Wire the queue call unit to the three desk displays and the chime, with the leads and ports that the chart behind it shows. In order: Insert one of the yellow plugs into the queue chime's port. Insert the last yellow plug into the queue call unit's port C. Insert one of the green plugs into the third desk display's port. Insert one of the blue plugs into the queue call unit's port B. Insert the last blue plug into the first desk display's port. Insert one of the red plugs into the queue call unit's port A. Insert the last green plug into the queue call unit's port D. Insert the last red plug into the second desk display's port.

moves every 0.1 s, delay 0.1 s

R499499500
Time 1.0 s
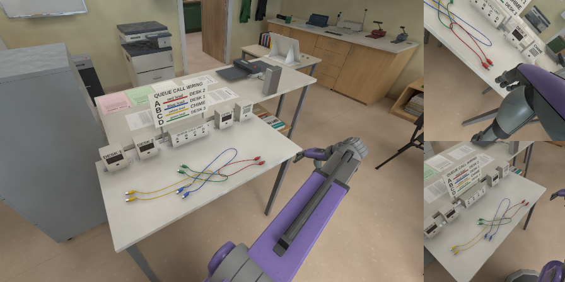C542 R609674390500600500440500580093t515490622i521603619m504605623r487605619l472601598e611624353

Rm500499500
Ri498500500m500485501r500493502l500498501
Ri496500500m500461494r500464501l501481507
Ri495500500m501443477r501442485l504457503
Rm502450466r503440464l509440482
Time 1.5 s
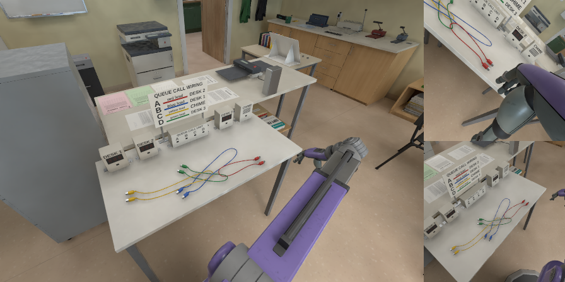C542 R609674390500600500440500580080t515490622i518603619m504566617r487569620l473581605e611624353

Rm502471471r504463462l509453467
Rr503485473l507475471
Rm501497494r501498490l502495487
Rr500498494l502498494
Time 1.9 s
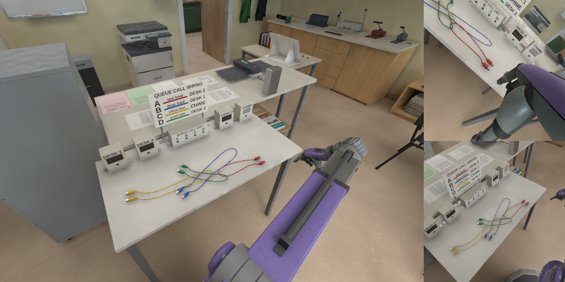C542 R609674390500600500440500580065t515490622i516603619m506537588r491533581l481533574e611624353

R490500499t500504500i499497501l501499497
R476501499499501502500t500508500i499494502
R461502499498502503500t500510500i500491503r500500499
R452503499497502504500t500511500i500490503
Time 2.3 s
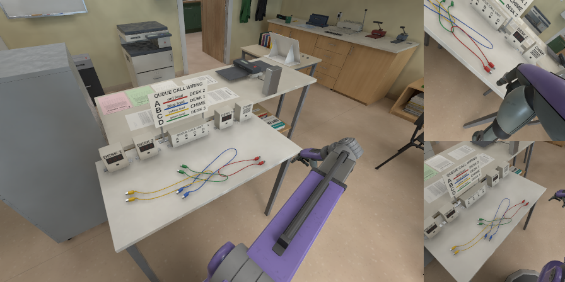C542 R600674390498600499441500581054t515497622i515597620m507536587r491531579l481532571e603624352

R447504499497502505500t500511500i500490502
R447504499497503505500t500511500i500490502
R447503498498503505500t500510500i500489501
R446503498498502505500t500507500i500489501
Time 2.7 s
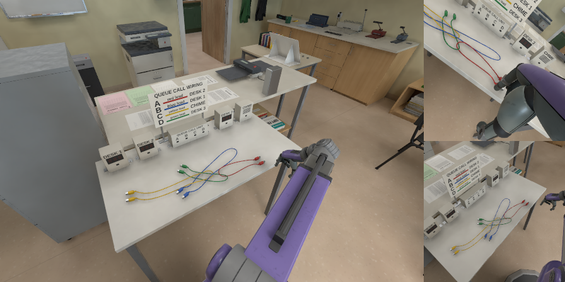C541 R577671398491599495444500583035t515511622i515584623m507536587r491531579l481532571e585621360

R448503501497502505500t500505500i500489500
R450504505497503505500t500504500i500490500
R453505510498503505500t500505500
R454505514498502506500t500507500i500494500
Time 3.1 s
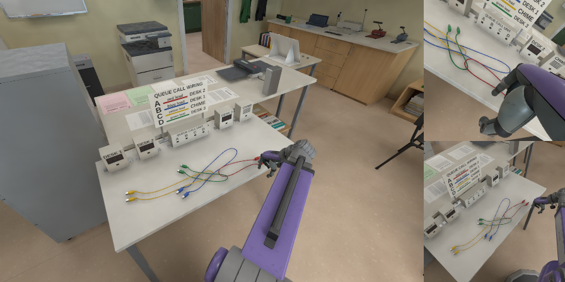C541 R555673400485598491447500585022t515517622i515572623m507536587r491531579l481532571e569623361

R454505517497502506500t500508500i500495500
R453505518497503505500t500508500
R450506516498503505500t500504500
R448507514498503505500t500500499i500499500
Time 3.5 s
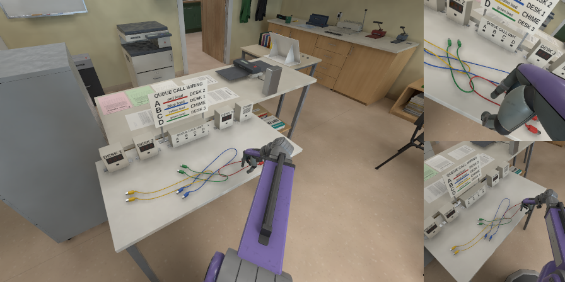C541 R535675406477597487450500587011t515526622i515567623m507536587r491531579l481532571e555626367

R446507513498503505500t500505498i500494499m500499498r500499498l501500499
R445506512498503505500t500503500i499500500m500500499r500500499l501500500
R450506508498502505500i500502500
R461505505498502504500t500500501m500500501
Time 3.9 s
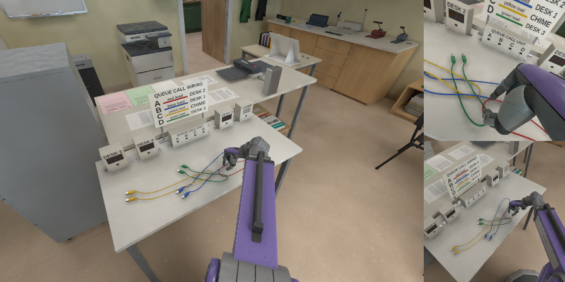C541 R513678411471594484453500588008t515528622i515566623m507536586r491531578l482532571e539629371

R469503503499502504500
R471502503499501503500
R470503502499501503500
R470504501499501503500
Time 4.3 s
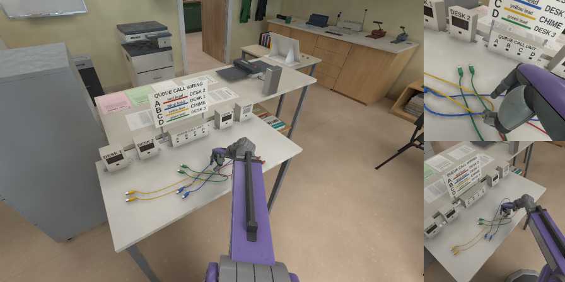C541 R499680412466593483455500589008t515528622i515567623m507536587r491531578l482532571e530631373

R470503499499502503500
R470503499499502503500
R471503499499501503500
R471503498499501503500
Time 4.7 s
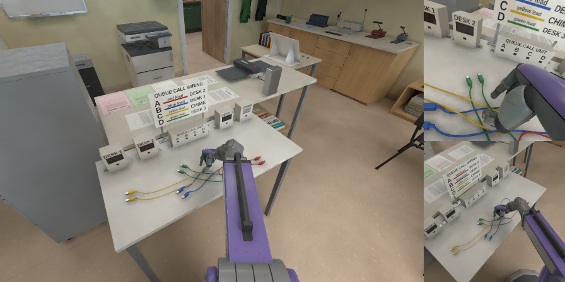C541 R486681412462591482457500590008t515528622i515567623m507536587r491531578l482532571e521633372

R471503498499502503500
R470503497498502503500
R471503496
R471503495499501503500
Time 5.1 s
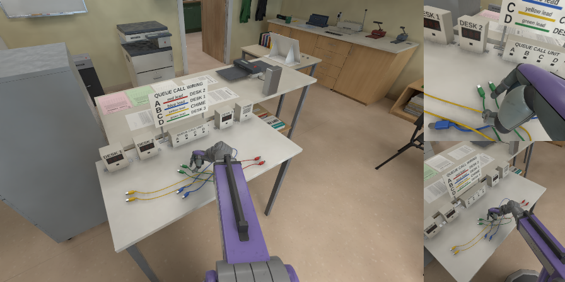C541 R474683410459589480459501591008t515528622i515567623m507536587r491531578l482532571e511635372

R471503495499501503500
R471502495498502503500
R465503492498502504500
R455504488498502505500
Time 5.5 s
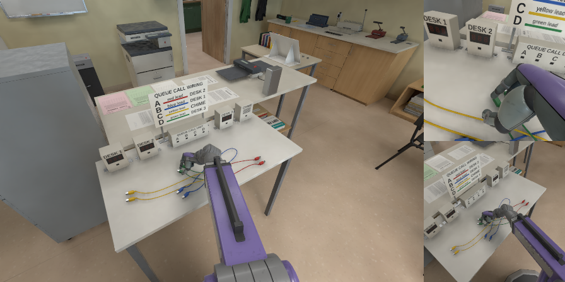C541 R460684408454587479461501592008t515528622i515567623m507536587r491531578l482532571e502637370

R448505484497503505500
R448505482497503506500
R450505481497503506500
R453505480496503507500
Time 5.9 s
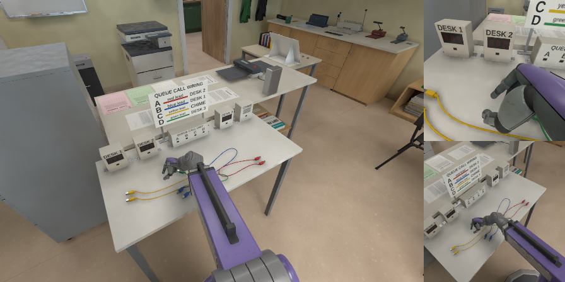C541 R438686401447582478465503593008t515528622i515567623m507536587r491531578l482532571e487641364

R455506479496503507500
R459507481496504507500
R466509486496504507500
R473512493496503507500
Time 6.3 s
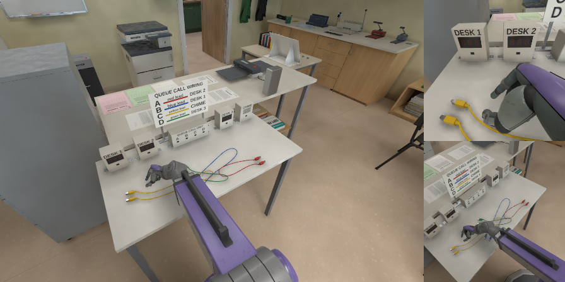C541 R421689393439575476469505595008t515528622i515567623m507536587r491531578l482532571e475646359

R483511498498502505500
hold
R500500500500501501500
hold
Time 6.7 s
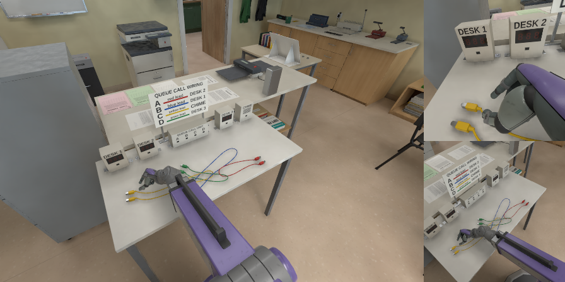C541 R416692393435572476471506595008t515528622i515567623m507536587r491531578l482532571e472650358

hold
R493500498500498500500
R481502494500497500500
R475505492500496500500
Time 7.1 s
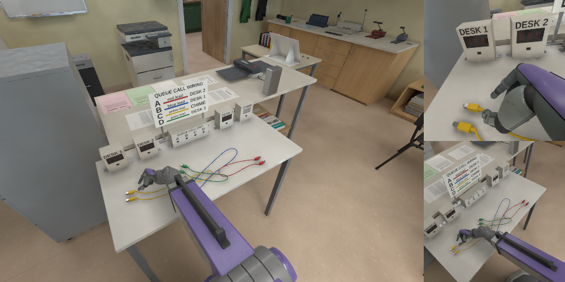C541 R412693391435572474469506595008t515528622i515567623m507536587r491531578l482532571e469650358

R478508493500497500500
R485510495500498500500
R492512497
R497509498499499500500
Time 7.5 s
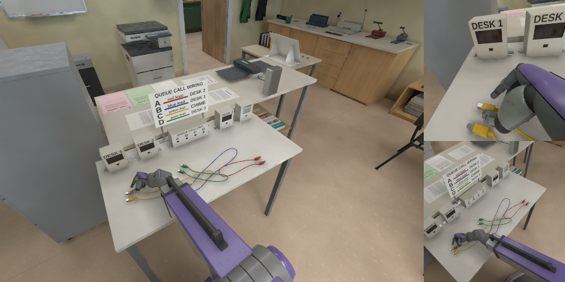C541 R405697389436572472466506594008t515528622i515567623m507536587r491531578l482532571e463654358

hold
R501500500
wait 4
R502498500
hold
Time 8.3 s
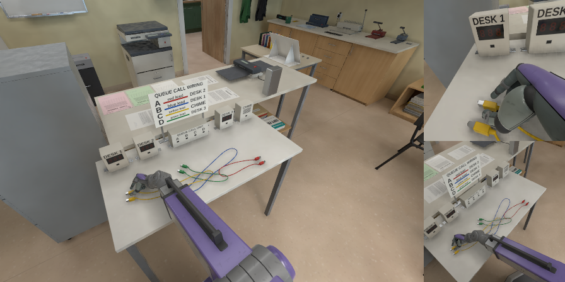C541 R405698389437572471465507594008t515528622i515567623m507536587r491531578l482532571e463655359

hold
hold
R500500500
R500502500501500501500
R500503501
